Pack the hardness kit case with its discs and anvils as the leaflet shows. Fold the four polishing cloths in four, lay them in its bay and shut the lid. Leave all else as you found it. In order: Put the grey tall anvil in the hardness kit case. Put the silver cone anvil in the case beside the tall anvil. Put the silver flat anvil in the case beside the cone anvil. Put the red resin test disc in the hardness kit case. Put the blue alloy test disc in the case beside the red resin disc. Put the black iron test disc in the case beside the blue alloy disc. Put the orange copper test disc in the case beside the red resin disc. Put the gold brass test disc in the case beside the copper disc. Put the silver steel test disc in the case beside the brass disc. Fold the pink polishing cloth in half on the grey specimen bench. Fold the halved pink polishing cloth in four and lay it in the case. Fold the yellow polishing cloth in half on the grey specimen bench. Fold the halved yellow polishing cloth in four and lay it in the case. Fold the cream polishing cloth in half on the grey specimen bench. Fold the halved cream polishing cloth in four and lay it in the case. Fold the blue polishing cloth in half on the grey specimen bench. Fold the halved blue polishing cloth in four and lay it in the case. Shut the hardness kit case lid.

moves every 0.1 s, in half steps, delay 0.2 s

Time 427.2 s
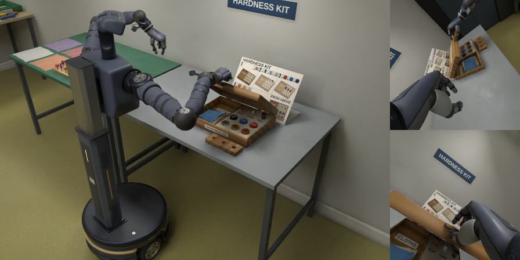C533 R537712684531581550550441563007t515531624i516563626m506543575r490540566l478539559e490698567 L447695747504599510407500536012t515472624i515434625m507457574r490460566l479461560e354665787

R494512492502498499500
R492512491502496499500e485512494
R492514491504496499500
R492514491504498499500
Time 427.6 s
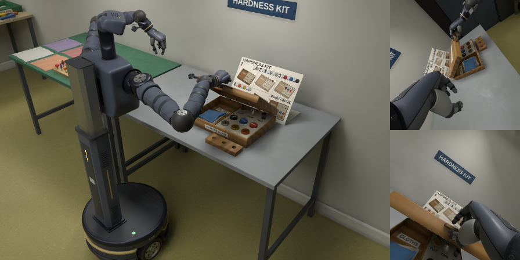C533 R536715683531579552549440563006t515532624i516563626m506543575r490540566l478539559e488699565 L447695747504599510407500536012t515472624i515434625m507457574r490460566l479461560e354665787

R493516490504498499500
R493516490504496499500t500502500
R492516491504496499500
R492518491505496497500
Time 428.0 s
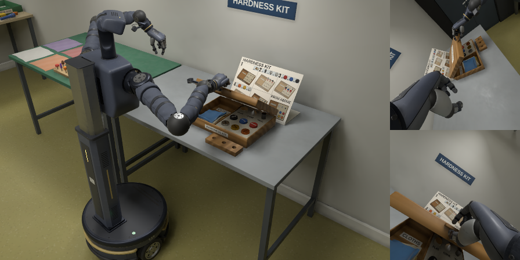C533 R534718680530577556547437562007t515532624i516563626m506543575r490540566l478539559e484701563 L447695747504599510407500536012t515472624i515434625m507457574r490460566l479461560e354665787

R493518490505496497500
R491518489504496499500
R491520489504496499500t500504500
R493520490507496498500t500504499
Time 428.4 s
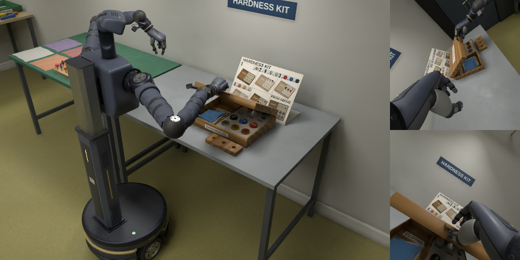C533 R532722678530575560544434561007t515531625i516563626m506543575r490540566l478539559e479703560 L447695747504599510407500536012t515472624i515434625m507457574r490460566l479461560e354665787

R493520490507496498500t500504499
R493520490505494497500
R493522490505494497500
R490522491505496497500
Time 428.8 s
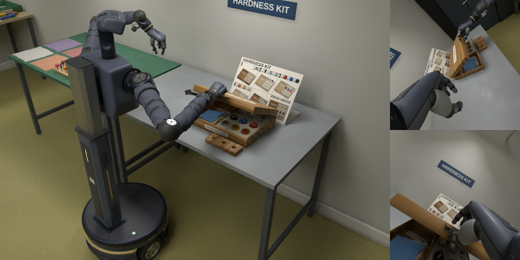C533 R530726676529571564541431559007t515532625i516563626m506543575r490540566l478539559e475706559 L447695747504599510407500536012t515472624i515434625m507457574r490460566l479461560e354665787

R490522491505496497500
R492522491505494497500
R492524491505494497500
R492524491505496497500
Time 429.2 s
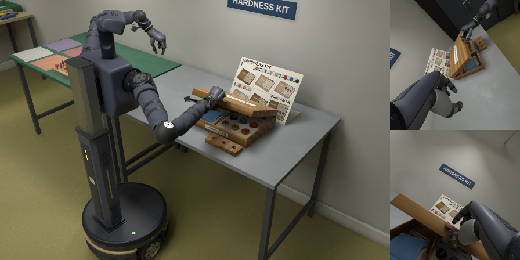C533 R529731674528568568538428558007t515532624i516563626m506543575r490540566l478539559e471708557 L447695747504599510407500536012t515472624i515434625m507457574r490460566l479461560e354665787

R492522491505496497500
R494522492505494497500
R494524492505494497500t501503499
R494524492503496497500
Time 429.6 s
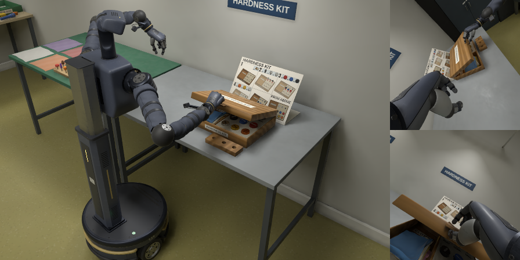C533 R527736672527565571534424556007t514532624i516563626m506543575r490540566l478539559e468710557 L447695747504599510407500536012t515472624i515434625m507457574r490460566l479461560e354665787

R493524494503496497500
R493522494505494495500
R495522495505494495500
R495522495503496497500
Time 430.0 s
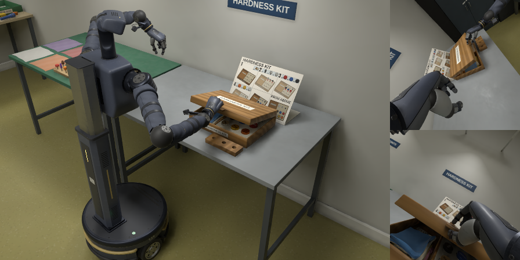C533 R526741670526562574530422555007t515531624i516563626m506543575r490540566l478539559e466712557 L447695747504599510407500536012t515472624i515434625m507457574r490460566l479461560e354665787

R495522495503496497500
R495522495505496497500
R495522495503494497500
R495522496503494497500e520490504
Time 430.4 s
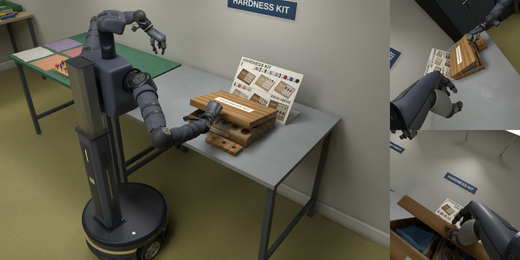C533 R525746669525558577525419553007t515531624i516563626m506543575r490540566l478539559e466714557 L447695747504599510407500536012t515472624i515434625m507457574r490460566l479461560e354665787

R497520497503496497500e534468504
R495518496503496497500e554444509
R497518497503496497500e566436517
R499520498503496497500e559454521
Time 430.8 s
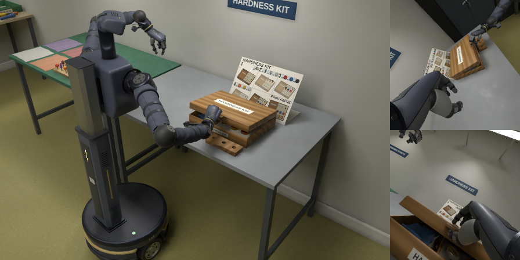C533 R524751668524556580522417551007t515531624i516563626m506543575r490540566l478539559e470712558 L447695747504599510407500536012t515472624i515434625m507457574r490460566l479461560e354665787

R501518498503498497500e543472518
R499514498503498497500e536478519
R498514499501496496500e538478521
R498514499501496496500e534482520
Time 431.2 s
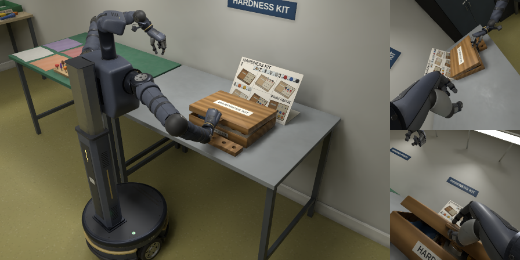C533 R523755668523553582518415550007t516531624i516563626m506543575r490540566l478539559e482701562 L447695747504599510407500536012t515472624i515434625m507457574r490460566l479461560e354665787

R498514499t499504500e528488518
R498512499502498499500
R498510499
R500508500501498498500 L498500499
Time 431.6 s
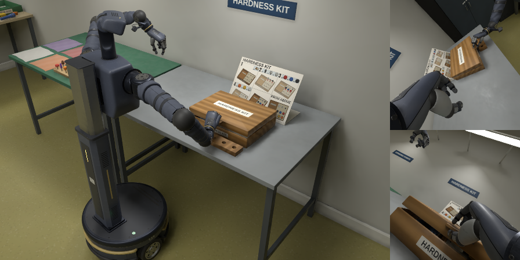C533 R523758668522551583515414549007t515531625i516563626m506543575r490540566l478539559e489698566 L447695747504599510407500536012t515472624i515434625m507457574r490460566l479461560e354665787

R500508500501498498500
R500506500501498498500
R500506500t499503499
Rt499503498
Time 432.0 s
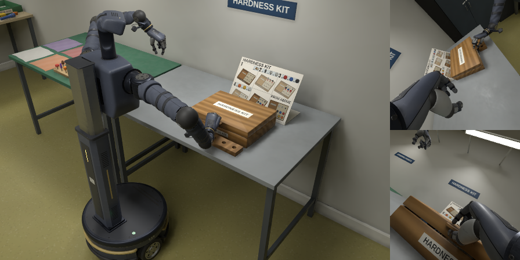C533 R523760667522550584514414548006t515532625i516563626m506543575r490540566l478539559e492697569 L447695747504599510407500536012t515472624i515434625m507457574r490460566l479461560e354665787

hold
hold
hold
R498500499e509494505
R498502499
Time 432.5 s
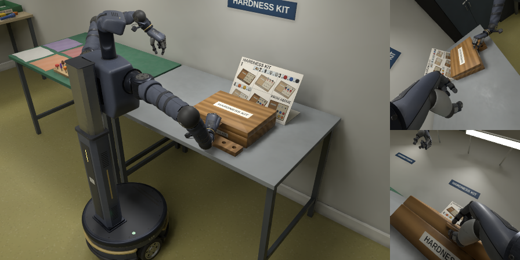C533 R523761667522550584513413548006t515532624i516563626m506543575r490540566l478539559e494697570 L447695747504599510407500536012t515472624i515434625m507457574r490460566l479461560e354665787

R498504499
R500504500t500502500
R500504500500500500500i500499499
R500504500
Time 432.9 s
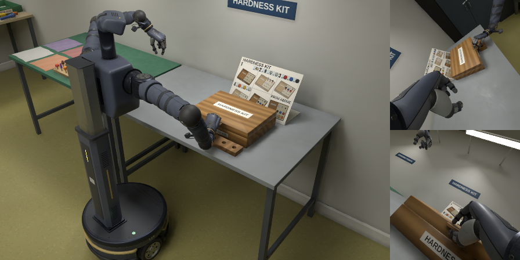C533 R523761667522550584513413548006t514533623i516563626m506543575r490540566l478539559e496696572 L447695747504599510407500536012t515472624i515434625m507457574r490460566l479461560e354665787

Rt501500500i500498499
Rt501499500i500497499
Rt501498501
Rt500501500i500496499m500500499
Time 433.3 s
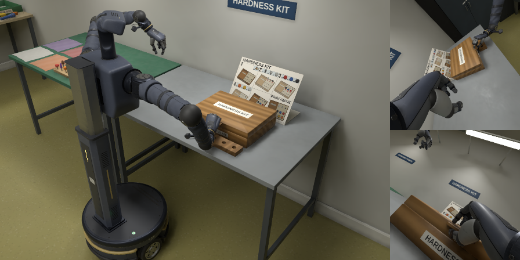C533 R523762667522550584513413548006t515533624i515564625m506543575r490540566l478539559e496696572 L447695747504599510407500536012t515472624i515434625m507457574r490460566l479461560e354665787

Rt500506498i501492498m500500497r500500497l501500498
Rt500499500i500498500m499500500r500501500l501500500
R501502498t500492501i500503500m500500501r500500501 Lt500504500i500496500
R498502493t500480501i500513500e502496501 Lt500513500i500487500
R497500489t500476500i500524499e499496498 Lt500521500i500480500
R494496486t500477500i500527499e493492490 Lt500520500i500480500
R490494478i500515500e487492486 Li500488500
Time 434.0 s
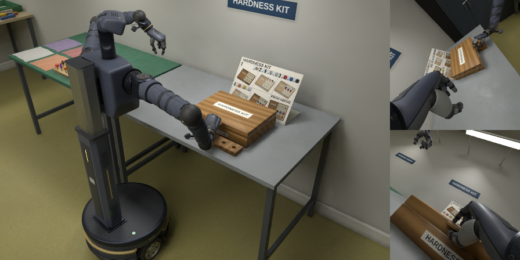C533 R522762667522550584513413548015t515526625i515568625m506544574r490540566l479539559e496696572 L447695747504599510407500536019t515477624i515429625m507457574r490460566l479461560e354665787

R487494471i500504500e485490485
R488496470e487490486
R487494471e489488488
R487492471e486482490 Le498498499
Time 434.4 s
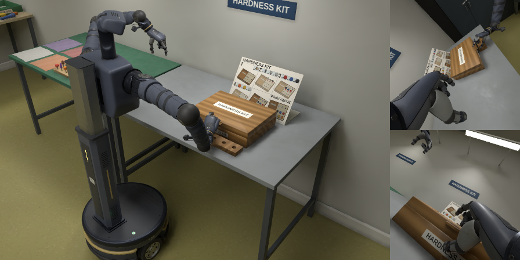C533 R521761662522550584513413548050t515504625i515592625m506544574r490540566l479539559e493694569 L447695747504599510407500536048t515497625i515410626m507457574r490460566l479461560e354665787

R489484474494500500500e474474482
R490478478489500503500e463466475
R493472481486500504500e458460473
R492472483486500504500
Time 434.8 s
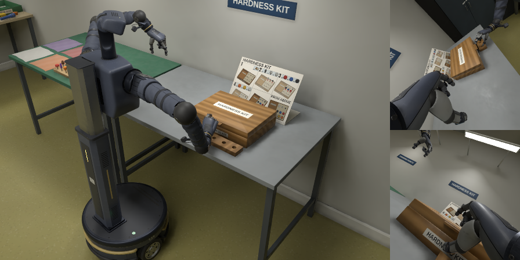C533 R518759656522552583513414550050t515503625i515591625m506544574r490540566l479539559e489690566 L447695747504599510407500536049t515497624i515410626m507457574r490460566l479461560e354665787

R494470484486500504500
R494470484486500504500
R494470486486500504500
R493470488486500504500
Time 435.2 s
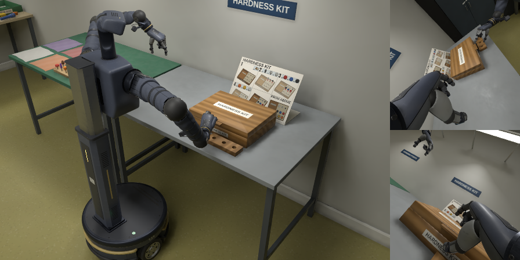C533 R517753652520561577516421559050t515503625i515591625m506544574r490540566l479539559e480682561 L447695747504599510407500536049t515497624i515410626m507457574r490460566l479461560e354665787

R495468490487502502500
R497466495487502502500
R497464497488502505500
R496464499488502505500
